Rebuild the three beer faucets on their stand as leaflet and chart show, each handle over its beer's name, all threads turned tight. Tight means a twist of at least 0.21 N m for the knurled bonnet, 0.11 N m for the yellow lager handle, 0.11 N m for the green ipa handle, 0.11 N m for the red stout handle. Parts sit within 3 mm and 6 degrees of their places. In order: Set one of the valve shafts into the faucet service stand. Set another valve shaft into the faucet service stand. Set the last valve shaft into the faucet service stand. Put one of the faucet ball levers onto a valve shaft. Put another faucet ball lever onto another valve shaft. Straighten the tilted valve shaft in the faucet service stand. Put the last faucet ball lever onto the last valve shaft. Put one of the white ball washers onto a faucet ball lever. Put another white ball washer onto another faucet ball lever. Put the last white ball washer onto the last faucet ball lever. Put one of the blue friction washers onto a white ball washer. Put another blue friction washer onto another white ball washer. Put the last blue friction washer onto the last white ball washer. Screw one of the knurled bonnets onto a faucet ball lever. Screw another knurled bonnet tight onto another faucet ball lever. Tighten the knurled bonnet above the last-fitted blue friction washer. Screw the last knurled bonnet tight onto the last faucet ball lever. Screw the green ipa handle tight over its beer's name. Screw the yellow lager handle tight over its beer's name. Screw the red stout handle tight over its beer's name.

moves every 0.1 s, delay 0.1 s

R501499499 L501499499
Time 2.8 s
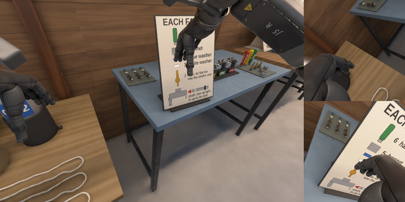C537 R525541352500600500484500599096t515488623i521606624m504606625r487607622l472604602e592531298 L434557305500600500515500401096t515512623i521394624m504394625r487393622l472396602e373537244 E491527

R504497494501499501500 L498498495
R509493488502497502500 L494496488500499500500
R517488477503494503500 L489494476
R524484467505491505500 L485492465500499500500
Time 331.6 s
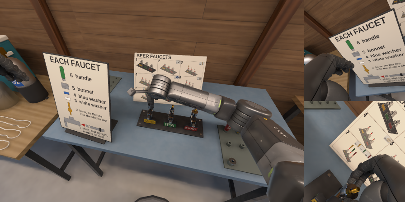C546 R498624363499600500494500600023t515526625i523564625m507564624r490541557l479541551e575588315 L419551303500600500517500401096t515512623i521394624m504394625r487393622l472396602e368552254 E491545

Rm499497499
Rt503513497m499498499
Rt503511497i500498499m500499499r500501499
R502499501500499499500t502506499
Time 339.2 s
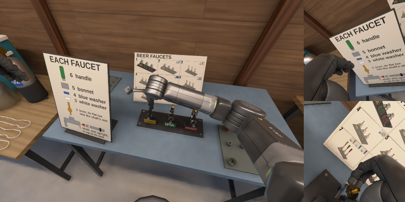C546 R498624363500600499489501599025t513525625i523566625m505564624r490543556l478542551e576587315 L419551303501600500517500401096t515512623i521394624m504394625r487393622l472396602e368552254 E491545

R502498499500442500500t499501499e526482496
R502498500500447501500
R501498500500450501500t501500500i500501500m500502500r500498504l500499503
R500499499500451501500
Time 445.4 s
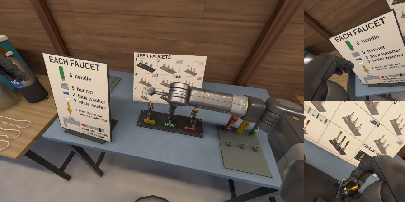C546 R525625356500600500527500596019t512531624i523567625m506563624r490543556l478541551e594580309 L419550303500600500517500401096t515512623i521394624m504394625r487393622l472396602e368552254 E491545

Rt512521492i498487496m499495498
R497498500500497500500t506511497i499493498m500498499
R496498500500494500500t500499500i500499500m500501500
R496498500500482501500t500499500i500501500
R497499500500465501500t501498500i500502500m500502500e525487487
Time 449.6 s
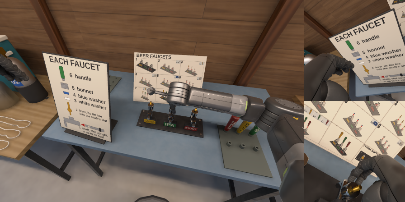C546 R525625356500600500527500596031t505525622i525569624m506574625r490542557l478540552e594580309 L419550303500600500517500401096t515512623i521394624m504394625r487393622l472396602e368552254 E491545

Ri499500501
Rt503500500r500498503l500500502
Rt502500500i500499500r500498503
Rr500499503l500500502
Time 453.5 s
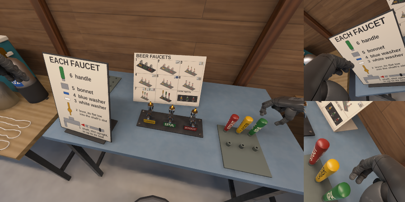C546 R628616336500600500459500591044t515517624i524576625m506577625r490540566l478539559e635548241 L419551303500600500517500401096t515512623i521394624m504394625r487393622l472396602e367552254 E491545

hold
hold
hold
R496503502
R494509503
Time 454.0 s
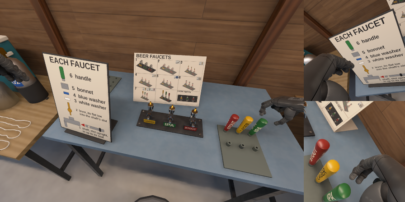C546 R627616337500600500459500591044t515517624i524576625m506577625r490540566l478539559e635548241 L419551303500600500517500401096t515512623i521394624m504394625r487393622l472396602e367552254 E491545

R495513502
R497514501
R499513501
R499511500
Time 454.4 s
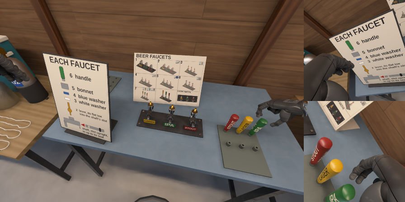C546 R626620337500600500459500591044t515517624i524576625m506577625r490540566l478539559e636549243 L419551303500600500517500401096t515512623i521394624m504394625r487393622l472396602e367552254 E491545

R499507500
R499502500
hold
Rt500503500i500498500m500498500
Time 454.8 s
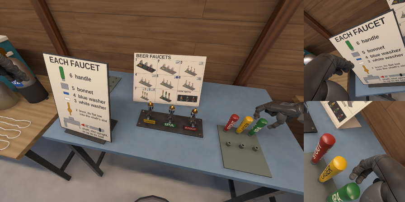C546 R626624337500600500459500591044t515517624i524576625m506577625r490540566l478539559e635549244 L419551303500600500517500401096t515512623i521394624m504394625r487393622l472396602e367552254 E491545

Rt500509500i500492500m500492500
Rt500512500i500488500m500488500
Rt500507500i500492500m500492500
Rt501504499i500499499m500499499
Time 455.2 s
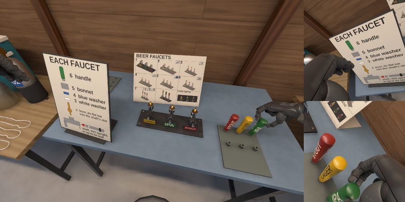C546 R626624337500600500459500591027t515525624i524568626m506568625r490540566l478539559e636549244 L419551303500600500517500401096t515512623i521394624m504394625r487393622l472396602e367552254 E491545

Rt501512497i499497499m500498498r500500498l501500498
Rt502519494i499493498m500494497r500500497
Ri499492498m500492497l501500497
Rt501517495i499489497m500490497r500500497
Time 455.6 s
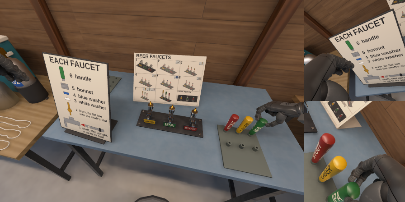C546 R626624337500600500459500591025t515529623i524568625m506569625r490540563l479539557e635549244 L419551303500600500517500401096t515512623i521394624m504394625r487393622l472396602e367552254 E491545

Rt501516496r500500497l501500498
Rr500500497l500500498
Rt501517495r500500497l500500498
hold
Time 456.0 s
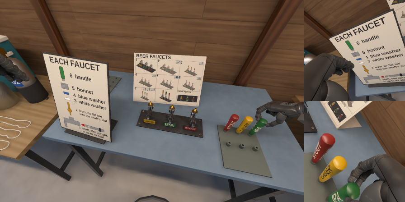C546 R626624337500600500459500591024t515528624i524567625m506568625r491540560l479539555e636549244 L419551303500600500517500401096t515512623i521394624m504394625r487393622l472396602e367552254 E491545

Ri498491498r500501498l500501498
R499494500
R499486500
R499477499500499500500r499501499l500501499
R498472498500497500500
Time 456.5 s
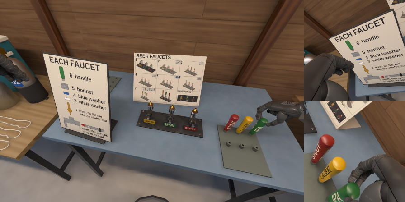C546 R626622337500600500459500591024t515528624i524567625m506568625r491541558l479540552e635549243 L419551303500600500517500401096t515512623i521394624m504394625r487393622l472396602e367552254 E491545

R493472489501493500500
R487476476501487501500m500492497r500501499l500501499
R480483467502483501500
R475491464502480501500
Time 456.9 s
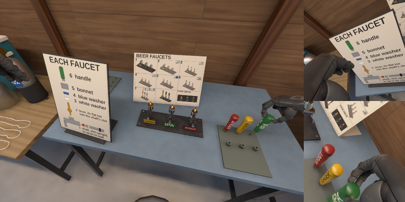C546 R624612333500600501451499587024t515528624i524567625m506568625r490542557l478541551e635547237 L419551303500600500517500401096t515512623i521394624m504394625r487393622l472396602e367552254 E491545

R470496467502480501500
R468497473502479501500
R466496480502480501500
R464495486502480500500
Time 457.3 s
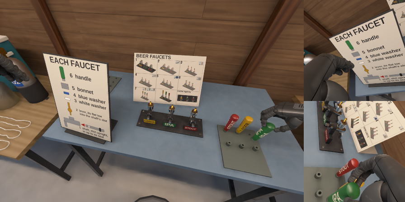C546 R613609320498600504429496571024t515528624i524567625m506568625r490542556l478542551e634546228 L419551304500600500517500401096t515512623i521394624m504394625r487393622l472396602e367552254 E491545

R462493492502480500500
R461490497502479500500
R461487502502480500500
R459486506501480499500
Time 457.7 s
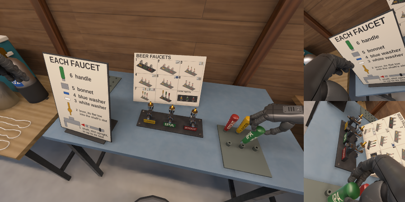C546 R599607316497600507413494548024t515528624i524567625m506568625r490542556l478542551e634547229 L419551303500600500517500401096t515512623i521394624m504394625r487393622l472396602e367552254 E491545

R458484511501480499500
R458482515500480499500
R457480518500480499500
R456478522500480498500
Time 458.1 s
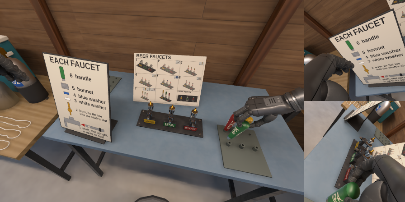C546 R583601319496600508403495522024t515528624i524567625m506568625r490542556l478542551e636550242 L419551303500600500517500401096t515512623i521394624m504394625r487393622l472396602e367552254 E491545

R455477525500480498500
R454476527500480498500
R455476529499480499500
R455475531499480499500e470504571
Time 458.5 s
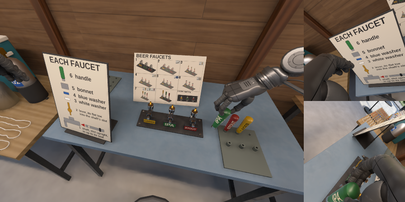C546 R566592328497600506400497495024t515528624i524567625m506568625r490542556l478542551e632555266 L419551303500600500517500401096t515512623i521394624m504394625r487393622l472396602e367552254 E491545

R455476531499481498500e463499569
R455477532499481498500e457494565
R455479532499481498500e450492562
R455481533498480499500e444491557
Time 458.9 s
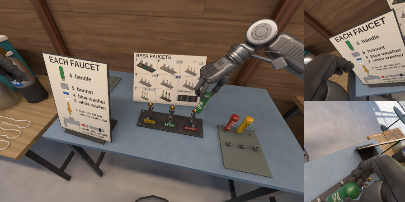C546 R548583340498600504405499468024t515528624i524567625m506568625r490542556l478542551e618555293 L419550303500600500517500401096t515512623i521394624m504394625r487393622l472396602e368552254 E491545

R456488532498480498500e439490550
R458498531498480499500
R466510525499483499500
R478522515500487499500
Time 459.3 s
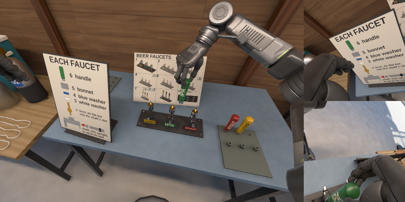C546 R531578353499600500418499443024t515528624i524567625m506568625r490542556l478542551e595552313 L419551303500600500517500401096t515512623i521394624m504394625r487393622l472396602e368552253 E491545

R490523507501492500500
R498514501
hold
hold
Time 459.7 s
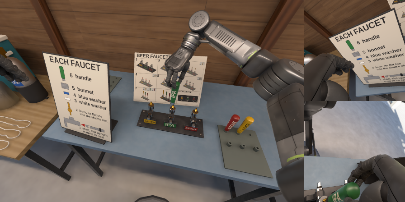C546 R525586357499600499426499433024t515528624i524567625m506568625r490542556l478542551e586555318 L419551303500600500517500401096t515512623i521394624m504394625r487393622l472396602e368552253 E491545

hold
hold
hold
R502499498
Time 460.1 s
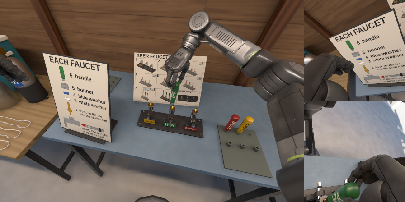C546 R525586358499600500426499433024t515528624i524567625m506568625r490542556l478542551e586555318 L419551303500600500517500401096t515512623i521394624m504394625r487393622l472396602e368552253 E491545

hold
hold
hold
hold
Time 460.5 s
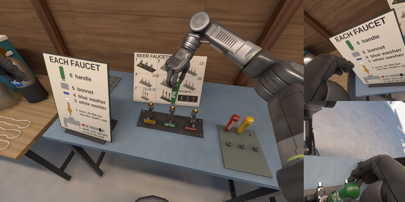C546 R525586357499600500426499433024t515528624i524567625m506568625r490542556l478542551e586555318 L419551303500600500517500401096t515512623i521394624m504394625r487393622l472396602e368552253 E491545

R501500498499499499500
R501501498498499498500
R500502498
R500502498
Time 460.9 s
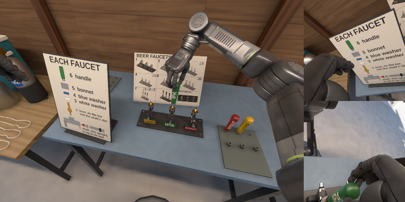C546 R525587357501600498426499433024t515528624i524567625m506568625r490542556l478542551e586555318 L419551303500600500517500401096t515512623i521394624m504394625r487393622l472396602e368552253 E491545

R501503498
R501504499
R501506499
R500506499
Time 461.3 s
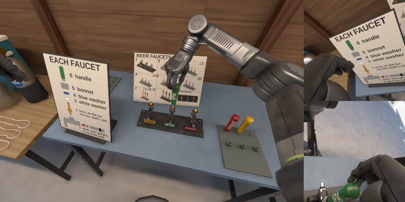C546 R525589357501600498426500433024t515528624i524567625m506568625r490542556l478542551e585556318 L419551303500600500517500401096t515512623i521394624m504394625r487393622l472396602e368552253 E491545

hold
R501500499t500517495r500501499
hold
hold
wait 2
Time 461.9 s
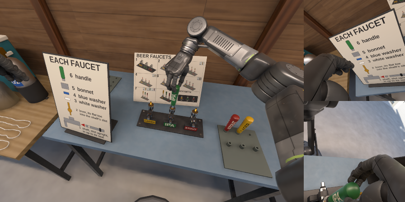C546 R525590357501600498426499433024t515528624i524567625m506568625r490543556l478542551e586557318 L419551303500600500517500401096t515512623i521394624m504394625r487393622l472396602e368552253 E491545

hold
hold
hold
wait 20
R500500499500504500500t501527490i498486495m500488496r500500501
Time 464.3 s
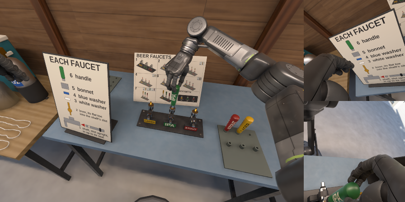C546 R525590357501600498426499433024t515528624i524567625m506568625r490543556l478542551e586557318 L419551303500600500517500401096t515512623i521394624m504394625r487393622l472396602e368552253 E491545

R500500499500511500500t503534485i497482494m499484494
R500500499500530500500t503535485e527501487
R500500499501548500500t504536484i497481493m499482493r499500500
R501500499501559500500t503534485i498481494m500483494
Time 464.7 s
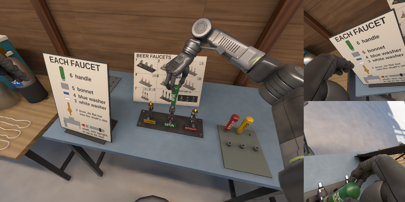C546 R525590357501600497411500454023t515529624i524567625m505567625r490543556l478542551e590557316 L419551303500600500517500401096t515512623i521394624m504394625r487393622l472396602e368552253 E491545

R501500500501560500500t503531487i498483494m500485494e544494470
R500501500500557501500t502528489i498485495m500487495
R500501500500554501500t501524491i497487496m500488496r500501499
R500501500500551501500t501522493i497488497m500489497
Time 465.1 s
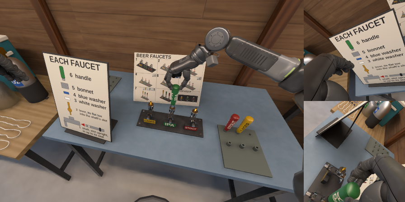C546 R525590357499600498405500531023t514528624i525566625m505567625r489543556l478542551e606555306 L419550303500600500517500401096t515512623i521394624m504394625r487393622l472396602e368552254 E491545

R500501500500550500500t501521493i498489497m500490497
R501501500500549500500t501520494i498489497m500491497
R501501500500551499500t502519494i498491497
R501501500500553499500
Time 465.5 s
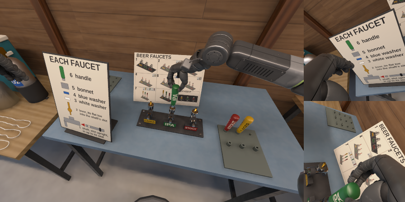C546 R525590357497600498445500584024t514528624i524566625m506567625r490543556l478542551e611552302 L419550303500600500517500401096t515512623i521394624m504394625r487393622l472396602e368552254 E491545

R501502500500556499500t502522494i498489497m500490497
R502501500500558499500t502521494
R502501499500539499500t501509498i499495499m500496499
R502501500500513498500t500499500i500501500m500501500
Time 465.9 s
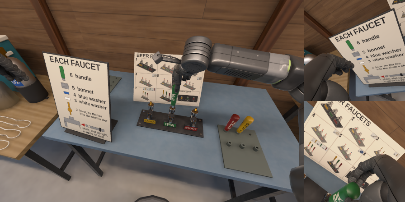C546 R525590357496600501517500599024t514528624i524567625m506567625r490543556l478542551e601549310 L419550303500600500517500401096t515512623i521394624m504394625r487393622l472396602e368552254 E491545

R503501500500481498500t500499500
R503501499499457499500t500499500i500502500m500502500e530504479
R503500499499445499500t500499500i500502500m500502500
R502499500500444500500i500502500m500502500e526501478 Le500499498
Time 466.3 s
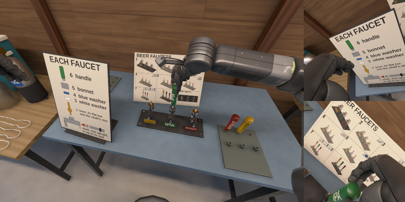C546 R525591356498600499486500599029t514525624i524569625m505570625r490543556l478542551e603550308 L419551303500600500517500401096t515512623i521394624m504394625r487393622l472396602e368552254 E491545

R501499500501446500500t500499500m500501500
R501498501501449500500
R500497501501450500500t500498500r500499502l500499501
R500499501500450500500r500500503l500500503
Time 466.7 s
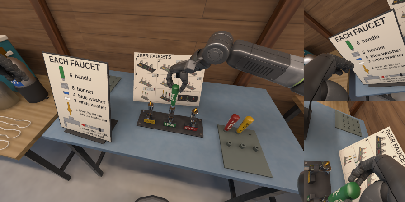C546 R525590357500600499424501565031t514524624i524570625m505571625r490543556l478542551e610551302 L419550303500600500517500401096t515512623i521394624m504394625r487393622l472396602e368552253 E491545

R500498500500449501500r500500504l500500503e485505514
R500499500500446500500t501500500m501500500r500500504l500500503
R500498500501443500500t501500500r500497504l501497504
R500499499500440500500r500498504l501498503e458502529
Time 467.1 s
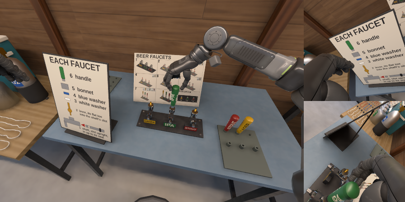C546 R525591357500600499400500499033t514523624i524570625m506571625r490543561l478541555e605554307 L419551303500600500517500401096t515512623i521394624m504394625r487393622l472396602e367552253 E491545

R500498499500439500500m500499500r500499504l501498504
R500498499500455500500t500501500r500500503
R500498498500482500500t501513497i499494499m500494498r500500501l500500501
R502500498501515499500t503528491i498486496m499487495r500500497l500501498
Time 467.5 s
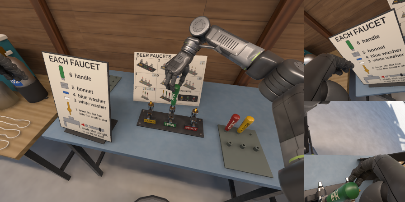C546 R525589357500600499423499436031t515524624i524570625m506570625r490541565l479539559e589554317 L419550303500600500517500401096t515512623i521394624m504394625r487393622l472396602e368551253 E491545

R503500498501540499500t501500500i500499500m500499500r500500501l500500501e535499481
R502499498500556500500t502516496i499493499m500495499r500499500l501500500
R502500498500561500500t505532487i498485495m500487495r500500498l501501498
R501501498500559500500t506540481i498479493m499481492l501501497e536493474
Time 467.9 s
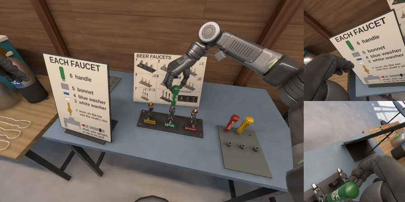C546 R525591357501600499401501485025t514528624i523568625m506567624r490540565l479539559e599555311 L419551303500600500517500401096t515512623i521394624m504394625r487393622l472396602e368552253 E491545

R500500498501554500500t506535485i498481494m499483493r500500497
R499500498501551501500t506533486r500500497l500500498
R499500498501549501500t506528489i497484495m501487495l500500498
R499501498500549500500t506521493i497488497m501491497r500501497l500500498
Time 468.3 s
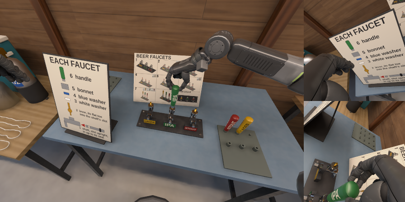C546 R525591357500600499416500555022t513529623i525568625m505565624r490540561l479540555e610552303 L419551303500600500517500401096t515512623i521394624m504394625r487393622l472396602e367552253 E491545

R499501498500550500500t505515496i498491498m501494498r500501497l500501498
R498501498500552500500t504510498i498493499m501497499l500501498
R498501498501554500500t503506499i499495499m501499500r500501498l500501498
R499501499501558499500t503505499i499496499e465489526
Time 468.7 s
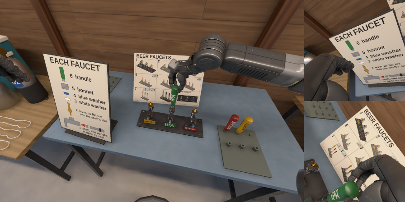C546 R525591357499600499470501595024t514528624i524568625m506566624r490541558l478541552e608549304 L419551303500600500517500401096t515512623i521394624m504394625r487393622l472396602e367552253 E491545

R499501499501551499500t502504499i499497499m500499500
R499500499501527499500t500501500i500499500r500500501l500500501
R499500500500496500500t499500500i500501500m500501500r500499501
R500501500500467500500t500499500i500502500m500501500
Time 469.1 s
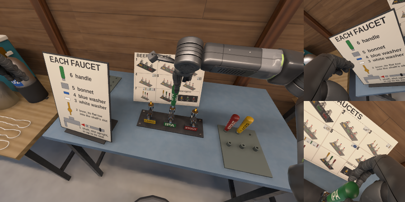C546 R525590356500600500522500598027t514526624i524569625m506567625r490542557l478541552e597545312 L419551303500600500517500401096t515512623i521394624m504394625r487393622l472396602e368552253 E491545

R500500499500450500500t501499500i500502500m500502500
R501499499500445500500t501499500i500502500e531504476
R501498500500447501500m500501499
R501498500501450501500
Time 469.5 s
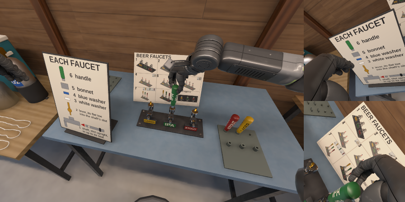C546 R524591357501600499459501591031t514524624i524571625m506569625r490541558l478541553e606548305 L419550303500600500517500401096t515512623i521394624m504394625r487393622l472396602e367552253 E491545

R500498500501452501500
R500498501500453501500e498506502
R500499501500452501500e491503508
R501499500500451501500t500499500
